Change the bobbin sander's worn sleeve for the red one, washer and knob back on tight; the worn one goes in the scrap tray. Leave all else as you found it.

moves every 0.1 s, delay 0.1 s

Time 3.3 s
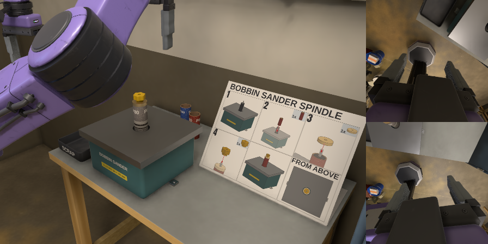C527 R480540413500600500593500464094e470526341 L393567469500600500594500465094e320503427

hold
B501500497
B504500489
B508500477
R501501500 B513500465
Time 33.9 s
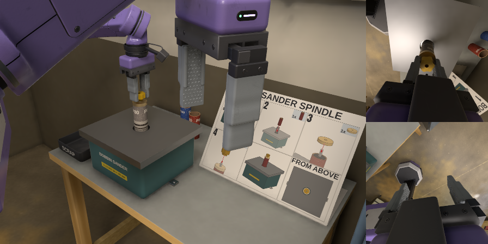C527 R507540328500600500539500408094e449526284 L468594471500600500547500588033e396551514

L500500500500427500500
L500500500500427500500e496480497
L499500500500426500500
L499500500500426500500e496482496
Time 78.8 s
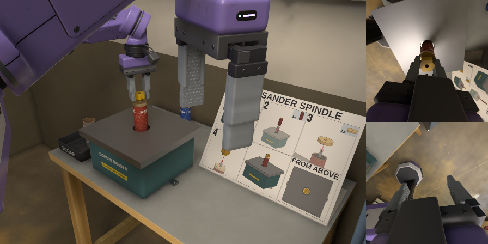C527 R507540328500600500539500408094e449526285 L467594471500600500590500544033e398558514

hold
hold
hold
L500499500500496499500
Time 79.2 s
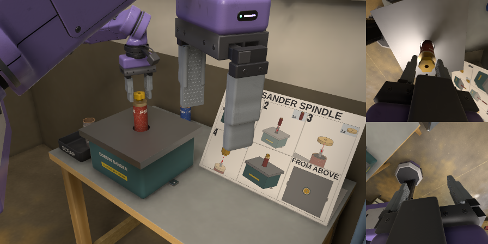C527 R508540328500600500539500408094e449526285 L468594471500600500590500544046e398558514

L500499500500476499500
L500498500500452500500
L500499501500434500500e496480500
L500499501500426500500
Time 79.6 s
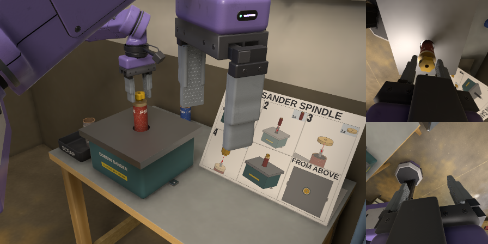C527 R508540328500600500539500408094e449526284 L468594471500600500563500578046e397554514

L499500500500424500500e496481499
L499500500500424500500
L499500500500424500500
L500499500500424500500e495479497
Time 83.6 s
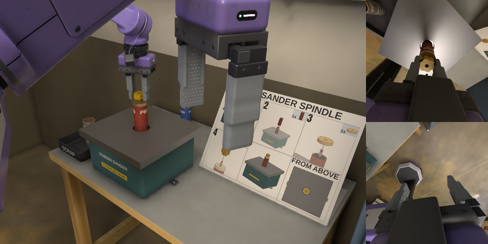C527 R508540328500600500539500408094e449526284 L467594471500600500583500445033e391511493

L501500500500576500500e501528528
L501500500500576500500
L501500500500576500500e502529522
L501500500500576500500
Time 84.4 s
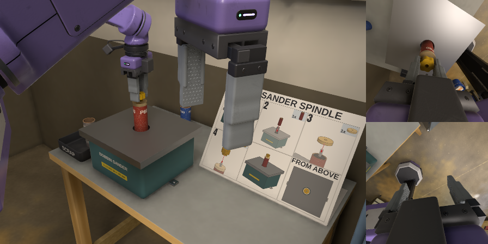C527 R507540328500600500539500408094e449526284 L467594471500600500437500422033e392528508

L501500499500576500500e504525511
L501500499500576500500
L501500499500576500500
L500500499500576500500e503524508
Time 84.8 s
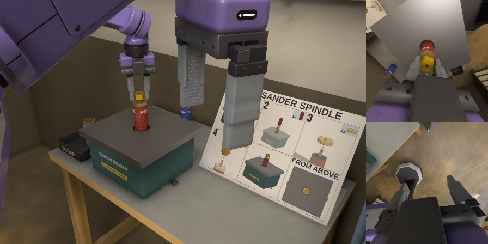C527 R508540328500600500539500408094e449526284 L467594472500600500400500500033e394536511

L500500499500577500500
L500500499500577500500
L500500499500576500500e504522505
L500500499500576500500
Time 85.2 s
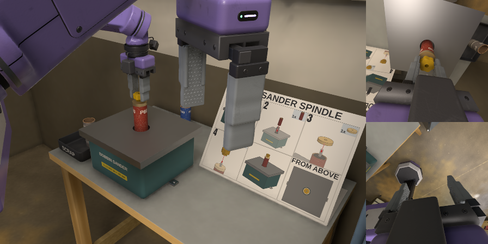C527 R508540328500600500539500408094e449526284 L468594471500600500437500578033e395544513

L500500499500576500500
L499500499500576500500e503520503
L499500499500576500500
L499500500500576500500e504524502
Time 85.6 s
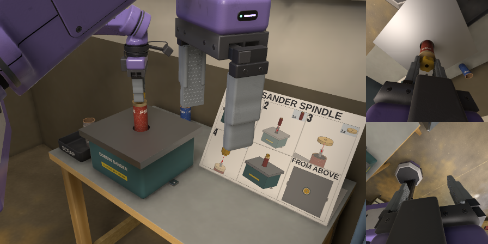C527 R508540328500600500539500408094e449526284 L468594471500600500532500595033e396551514

L499500500500577500500
L499500500500573500500
L500500500500552500500
hold
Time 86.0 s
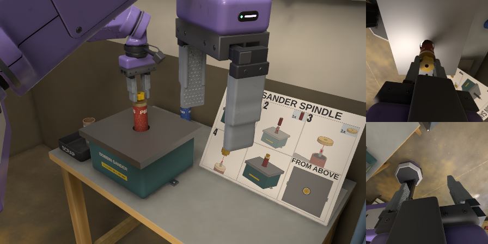C527 R508540328500600500539500408094e449526284 L467594471500600500586500551033e398557514

L500500500500509500500
hold
hold
hold
L500500501500500500513
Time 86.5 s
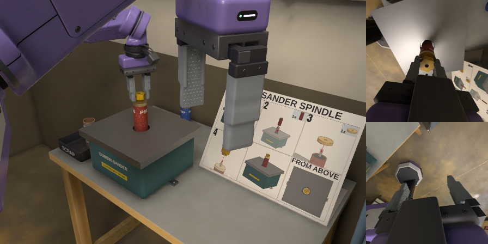C527 R508540328500600500539500408094e449526284 L467594471500600500590500544033e398558514

hold
hold
hold
L500500499500487500500e500499500
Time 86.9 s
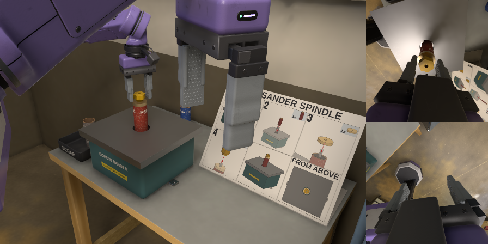C527 R508540328500600500539500408094e449526284 L468594471500600500590500544046e398558514

L500500499500463500500
L500500500500441500500
L499500500500429500500e495481500
L499499500500425500500
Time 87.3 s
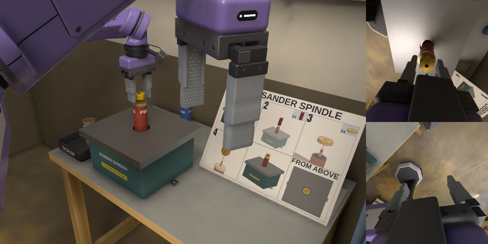C527 R508540328500600500539500408094e449526284 L468594471500600500554500584046e397553514

L499500500500424500500
L500499501500424500500e495479498
L500500501500424500500
L500499500500424500500e496482497
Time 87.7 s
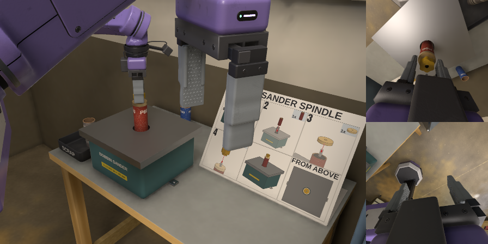C527 R508540328500600500539500408094e449526284 L467594471500600500458500591046e395546513

L500500500500423500500
L500500500500423500500
L500500500500424500500e496479495
L500499500500424500500
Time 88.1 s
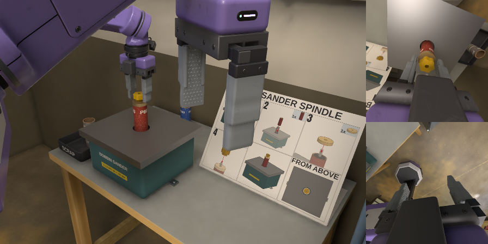C527 R508540328500600500539500408094e449526284 L467594471500600500406500535046e394539512

L500499500500424500500e497480493
L500500500500424500500
L500500500500424500500e497479491
L500499500500424500500
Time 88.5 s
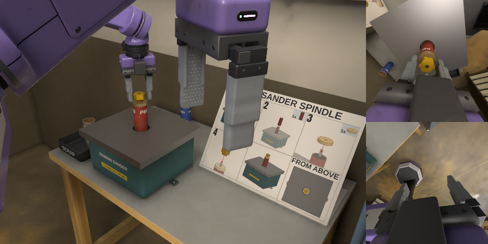C527 R508540328500600500539500408094e449526284 L468594471500600500414500449046e393532509

L500499500500424500500e497477488
L500499500500424500500
L500500500500424500500e498476485
L500500500500424500500
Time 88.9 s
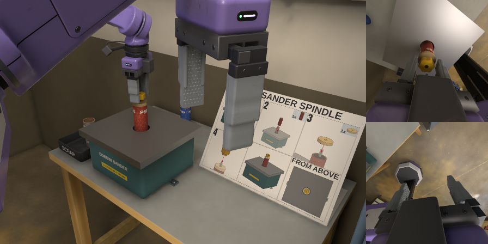C527 R508540328500600500539500408094e449526284 L468594471500600500485500401046e392523504

L500500500500424500500e498475482
L499500500500424500500
L499499500500424500500e499475477
L500499500500424500500
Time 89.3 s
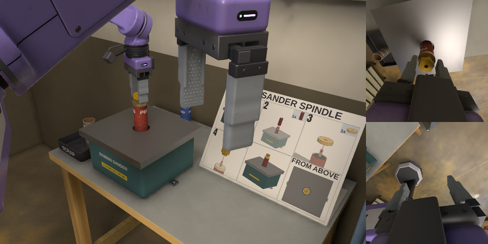C527 R508540328500600500539500408094e449526284 L467594471500600500568500426046e392515497

L500499500500424500500e500475471
L500500501500424499500
L500500501500424499500e501477466
L500500500500424500500
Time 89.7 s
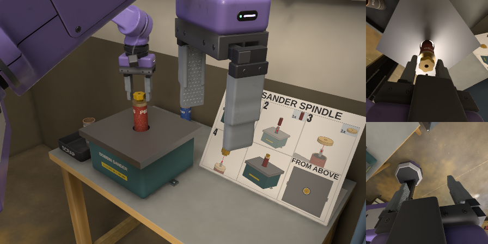C527 R508540328500600500539500408094e449526284 L467594471500600500600500506046e392506486

L500499500500424500500e504480462
L500499500500437500500
L500499501500461499500
L500500500500483500460
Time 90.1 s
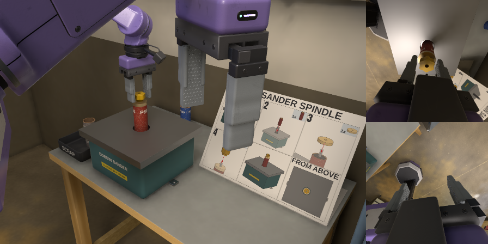C527 R508540328500600500539500408094e449526284 L467594471500600500567500574045e393500475

L500500500500496500460
L500500500500500500466
hold
L500500500500514500500
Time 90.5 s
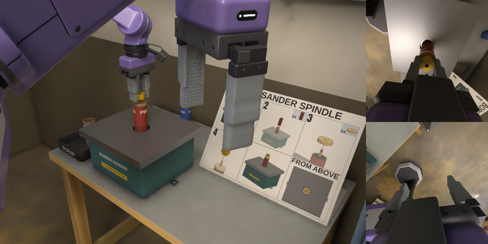C527 R508540328500600500539500408094e449526284 L468594471500600500565500576034e393500475

L500500500500537500500e497509522
L500500500500559500500
L500500500500571500500e496520539
L500500500500575500500
